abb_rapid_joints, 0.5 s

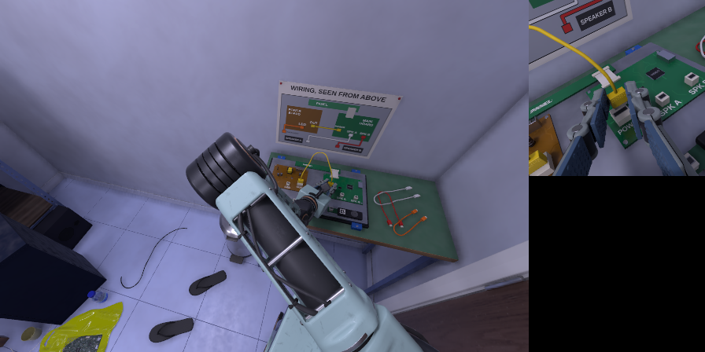R joints -75 68 -31 121 58 -44 21, 539 208 77, 91 -15 -38, -16 -99 0, 23. Torso joints 430. Base. Camera -14 174 741, 54 32 -78, 51 -86 0
MoveAbsJ [-74.9,67.6,-30.7,121.3,58.0,-44.1,20.6], vmax, fine, tool0;
g_MoveTo 22.7;
Set_torso [430.2];
Set_base [0.0,0.0,0.0];

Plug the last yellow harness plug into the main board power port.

MoveAbsJ [-74.8,69.3,-30.2,120.3,58.3,-45.0,20.9], vmax, fine, tool0;
g_MoveTo 0.0;
Set_base [0.0,0.1,0.0];
